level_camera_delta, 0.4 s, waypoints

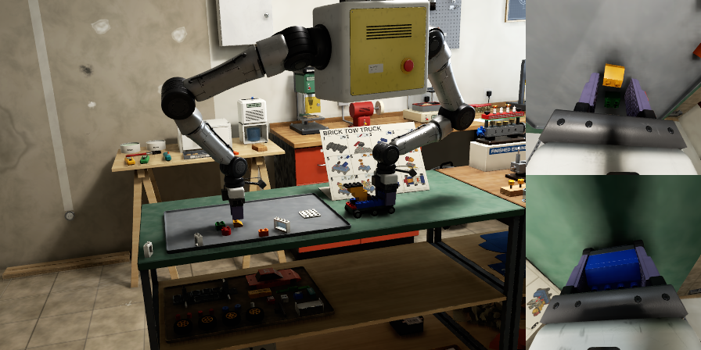R 421 573 1696, 0 100 0, 22 0 -98, 63. L -124 566 1605, 0 100 0, 17 0 -99, 43. Camera 1436, -1 26 97, 100 6 0

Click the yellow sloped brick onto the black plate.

R500500500500500500490 L500503500500500500500
